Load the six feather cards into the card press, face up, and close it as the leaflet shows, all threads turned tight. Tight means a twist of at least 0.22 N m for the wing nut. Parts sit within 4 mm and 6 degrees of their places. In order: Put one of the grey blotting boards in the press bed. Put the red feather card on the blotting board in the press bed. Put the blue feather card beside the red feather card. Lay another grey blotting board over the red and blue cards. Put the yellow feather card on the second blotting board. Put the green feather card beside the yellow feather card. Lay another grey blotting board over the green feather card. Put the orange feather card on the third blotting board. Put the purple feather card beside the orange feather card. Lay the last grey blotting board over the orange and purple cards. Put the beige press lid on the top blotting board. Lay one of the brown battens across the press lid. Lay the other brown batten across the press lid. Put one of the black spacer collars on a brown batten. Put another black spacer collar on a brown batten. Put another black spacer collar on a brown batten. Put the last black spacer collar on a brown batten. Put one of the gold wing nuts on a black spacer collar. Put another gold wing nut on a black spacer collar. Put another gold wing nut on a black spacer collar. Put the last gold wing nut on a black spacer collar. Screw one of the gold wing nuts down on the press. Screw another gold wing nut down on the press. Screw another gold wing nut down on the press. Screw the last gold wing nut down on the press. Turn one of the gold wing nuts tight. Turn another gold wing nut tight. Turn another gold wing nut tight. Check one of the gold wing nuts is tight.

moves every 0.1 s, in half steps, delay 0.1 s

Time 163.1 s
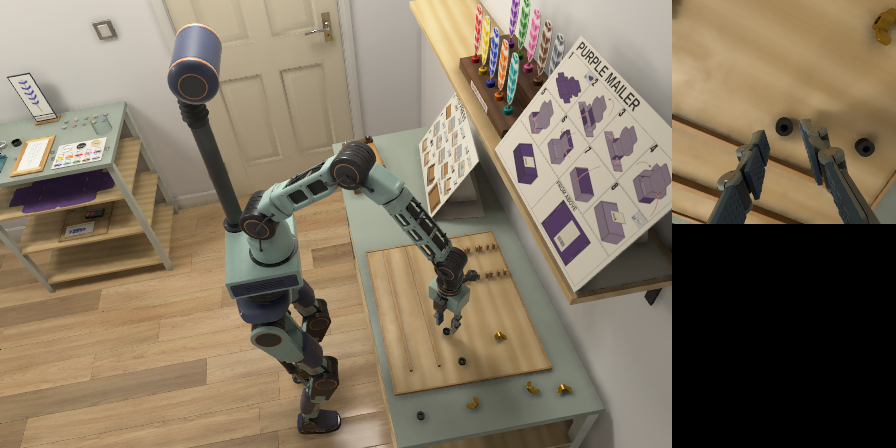C547 R542837451500600500575500434036e486706481

R500524500
hold
R500500500
R500500500500500500472
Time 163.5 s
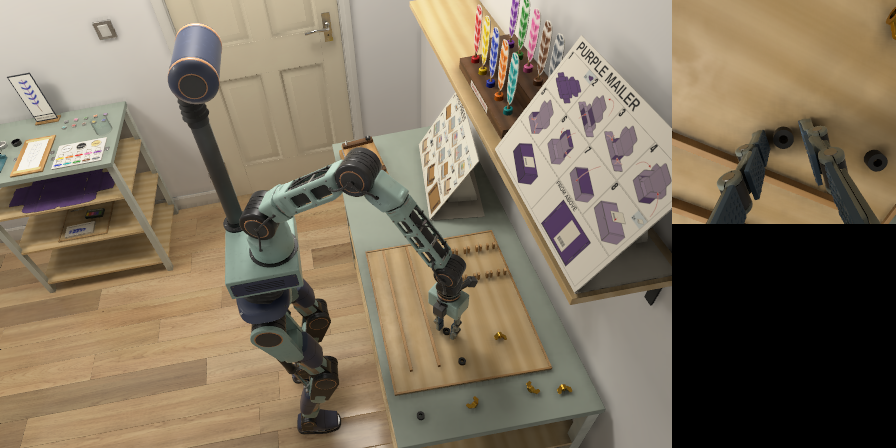C547 R542843451501600499575498434036e488709480

hold
hold
hold
hold
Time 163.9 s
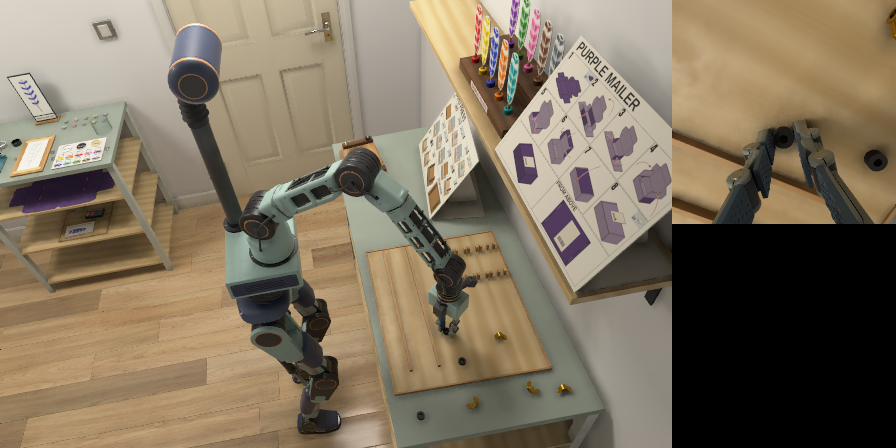C547 R542843451501600499575498434019e488709480

hold
hold
hold
R494466515500484500500
R487434535500462500500
